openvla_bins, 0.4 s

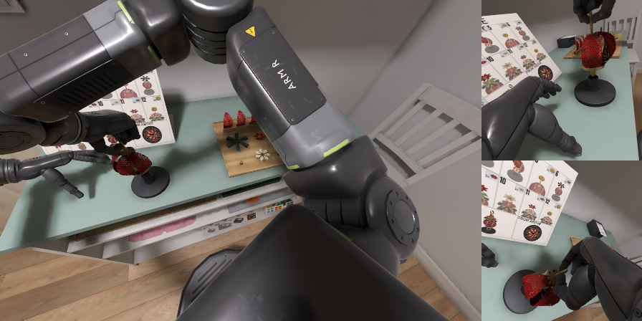R -292 -36 408, -4 53 85, 24 -82 53, 0, tips 18 36 106, 19 52 108, 7 45 65, -10 41 58, -21 41 53. L -443 51 485, 48 53 70, -48 82 -30, 96, tips 15 12 123, 21 -106 124, 4 -106 125, -13 -107 122, -28 -104 102. Base. Head -43 49. Camera 1309, 7 -60 -80

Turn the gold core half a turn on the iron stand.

128 127 126 131 103 97 0 128 128 128 128 128 128 128 128 128 128 128 128 128 128 128 128 128 128 128 128 128 255 128 128 128 128 128 128 128 128 128 128 128 128 128 128 128 128 128 128 128 128
